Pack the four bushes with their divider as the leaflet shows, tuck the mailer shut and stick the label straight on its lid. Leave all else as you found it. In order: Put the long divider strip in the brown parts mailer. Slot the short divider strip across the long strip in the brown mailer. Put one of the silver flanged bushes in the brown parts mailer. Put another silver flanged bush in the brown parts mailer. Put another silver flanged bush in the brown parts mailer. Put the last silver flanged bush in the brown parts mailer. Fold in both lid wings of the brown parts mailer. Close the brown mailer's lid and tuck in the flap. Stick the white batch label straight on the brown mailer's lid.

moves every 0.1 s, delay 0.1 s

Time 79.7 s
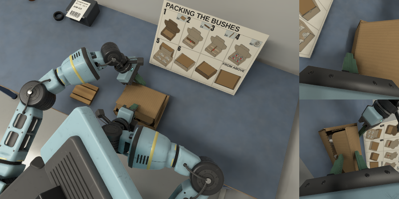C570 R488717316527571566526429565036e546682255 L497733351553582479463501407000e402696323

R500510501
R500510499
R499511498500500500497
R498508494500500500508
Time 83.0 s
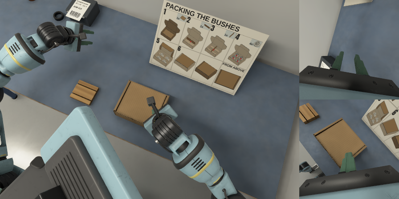C570 R510712315480581555578479559000e569698232 L434716404543572554480566428034e355687321

R521503506498505516500 L456503537518495502500
R518502505498504514500 L455502538518494502500
R515502504498503511500 L456501537518494502500
R508501502499502507500 L461502532516495501500
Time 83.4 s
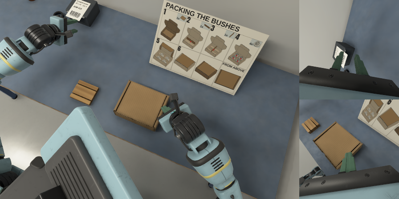C570 R518713318467577554584498555000e571703227 L414717420536556575482583447034e346692319

L469501525513497501500e491505497
R500500500e501498498 L483500514507498501500e495501498
hold
L500500500
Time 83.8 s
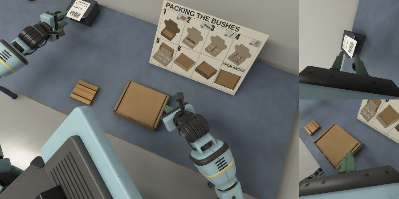C570 R518713318465577554584500554000e572703226 L406717427533547582482588457034e343694318

hold
hold
hold
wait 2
L504510507505501498500
